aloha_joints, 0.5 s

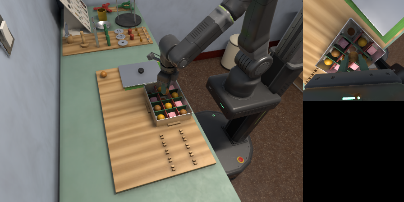R joints -6 29 103 0 48 50, 466 -25 106, 0 0 -100, -70 -72 0, 30. Torso joints 427. Base. Camera 721 536 749, -21 -61 -77, -96 28 3
[-0.103, 0.508, 1.794, -0.006, 0.839, 0.876, 0.27, 0.427, 0.000, 0.000, 0.000]

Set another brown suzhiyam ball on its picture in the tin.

[-0.102, 0.590, 1.824, 0.004, 0.726, 0.869, 0.25, 0.427, 0.000, 0.000, 0.000]
